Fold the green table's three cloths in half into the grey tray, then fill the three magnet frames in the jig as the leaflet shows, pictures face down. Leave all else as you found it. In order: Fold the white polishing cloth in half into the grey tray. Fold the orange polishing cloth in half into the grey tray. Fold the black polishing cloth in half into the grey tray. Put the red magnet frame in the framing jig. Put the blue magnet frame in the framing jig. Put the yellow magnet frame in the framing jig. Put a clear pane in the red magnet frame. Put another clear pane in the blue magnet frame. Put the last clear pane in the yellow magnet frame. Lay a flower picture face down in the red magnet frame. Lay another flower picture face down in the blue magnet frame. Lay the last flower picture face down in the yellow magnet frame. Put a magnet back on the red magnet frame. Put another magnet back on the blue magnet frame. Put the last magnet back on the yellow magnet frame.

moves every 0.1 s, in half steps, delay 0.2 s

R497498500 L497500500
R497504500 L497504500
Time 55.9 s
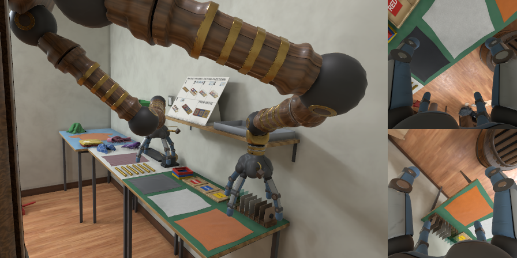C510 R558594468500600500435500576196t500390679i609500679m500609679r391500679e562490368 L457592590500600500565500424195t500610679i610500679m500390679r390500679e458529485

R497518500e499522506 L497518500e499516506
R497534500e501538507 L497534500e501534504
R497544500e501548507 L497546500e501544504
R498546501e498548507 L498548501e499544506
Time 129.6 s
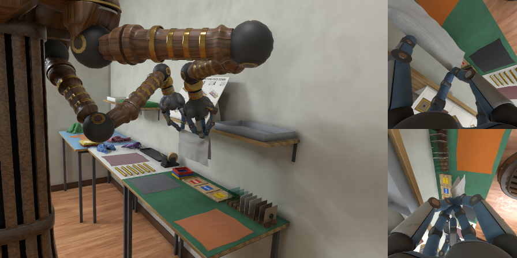C510 R517545536524591535403519517000t500492679i515503677m502507680r490501678e533465414 L489544575534591522425541447000t500511682i616500677m500493682r385500677e419535483

R523446474504500495500 L522446473505500494500e511472484
R523446474504500495500 L522446476505500494500
R524446476504500495500 L524444476502500493500
R526446475504500495500 L526446475504500495500
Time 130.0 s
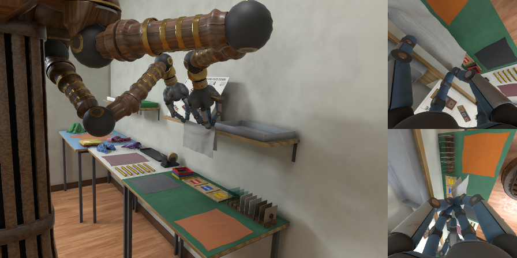C510 R523533530528588538404523518000t500492679i515503677m502507680r490501678e528457403 L495532569538589525427546449000t500511682i616500677m500493682r385500677e421528479

R527446476504500495500 L526448475504500495500
R529448475502500496500e471470459 L527448476504500495500
R530448477502500496500e472472464 L529448475504500495500
R531450478502500496500e472478461 L532450475
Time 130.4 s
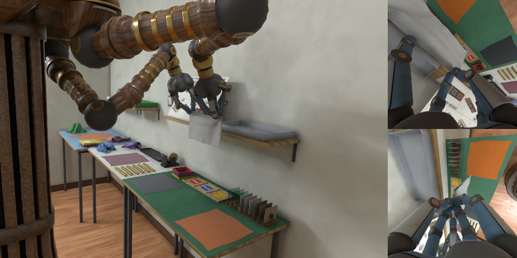C510 R529522526531586540405525519000t500492679i515503677m502507680r490501678e523453396 L501522564541587527429549450000t500511682i616500677m500493682r385500677e423524478

R533450477502500496500 L533452477502502496500
R537452479502500496500 L535452480
R539454482 L538454481502500496500e518458494
R546458487502500499500 L543458487e520460500
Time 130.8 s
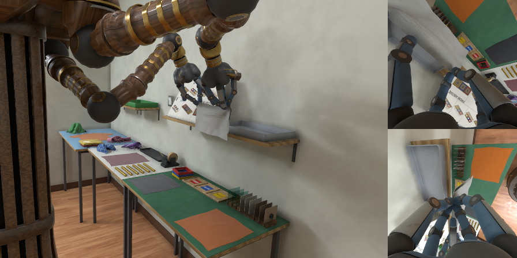C510 R537511520533585541406528519000t500492679i515503677m502507680r490501678e517447388 L509511558543586529430552451000t500511682i616500677m500493682r385500677e426516476

R549462495503500498500 L548462493e526464510
R552470502 L554468504500500497500e529468518
R556476510500502497500 L556476510e529470521
R558482519 L555482518502502496500e530472525
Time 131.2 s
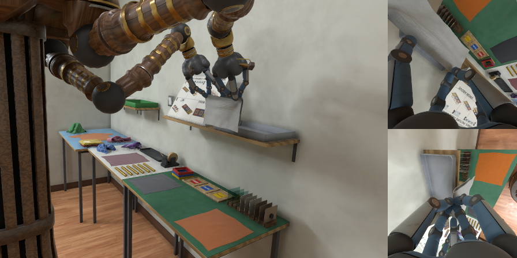C510 R547502517534584542406529519000t500492679i515503677m502507680r490501678e514445385 L519502555544585530431553451000t500511682i616500677m500493682r385500677e431507477

R554488524500500497500 L554486524
R554492527 L554492527
R550496529e525512532 L552496531
R545500528e522508531 L545500528
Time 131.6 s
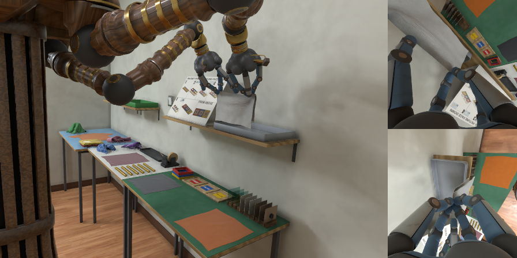C510 R562498522535583542406530519000t500492679i515503677m502507680r490501678e519445391 L534498560545584531431554452000t500511682i616500677m500493682r385500677e440500484

R535500526e519508528 L535500526
R522500518e514506522 L522500518
R513500510 L513500513
R504498505 L504500505500500497500
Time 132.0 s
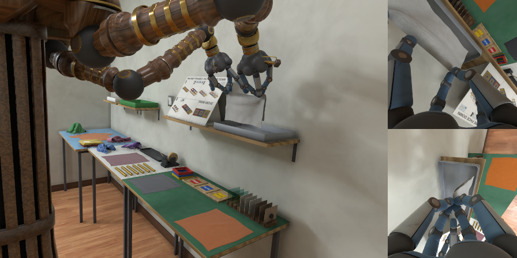C510 R572499527535583543406529519000t500492679i515503677m502507680r490501678e522446396 L544498565545584530431554452000t500511682i616500677m500493682r385500677e444497489

hold
hold
hold
hold
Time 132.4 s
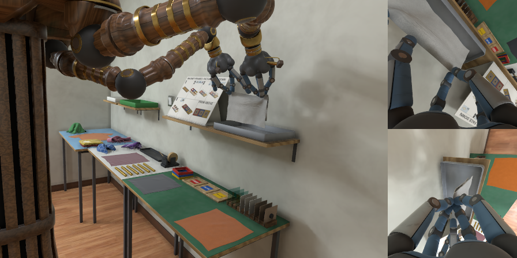C510 R574499529536583543407530520000t500492679i515503677m502507680r490501678e523446398 L546498567546584531432555452000t500511682i616500677m500493682r385500677e445496491

hold
hold
R496496501
L496496501
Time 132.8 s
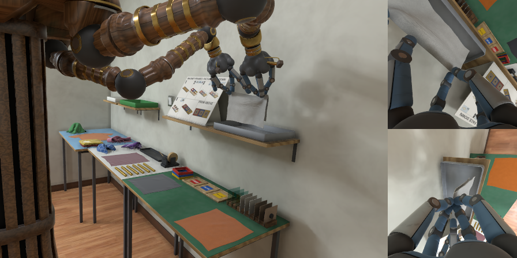C510 R574499529536583543407530520000t500492679i515503677m502507680r490501678e523446398 L546499567546583530432555452000t500511682i616500677m500493682r385500677e445496491

hold
hold
hold
hold
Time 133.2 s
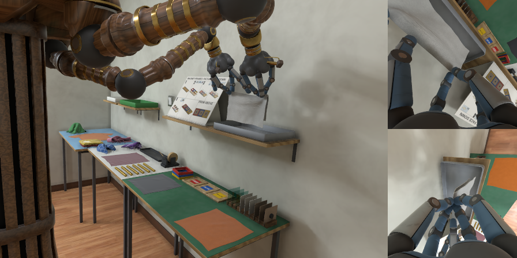C510 R574499529536583543407530520000t500492679i515503677m502507680r490501678e523446398 L546498567546583531432555452000t500511682i616500677m500493682r385500677e445496491

hold
hold
hold
hold
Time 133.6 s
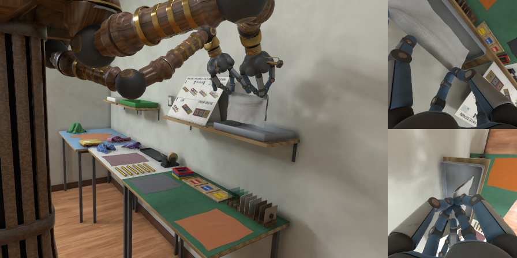C510 R574499529536583543407530520000t500492679i515503677m502507680r490501678e523446398 L546498567546583530432555452000t500511682i616500677m500493682r385500677e445496491

hold
hold
R496500501 L496502501
R496504501 L496506501
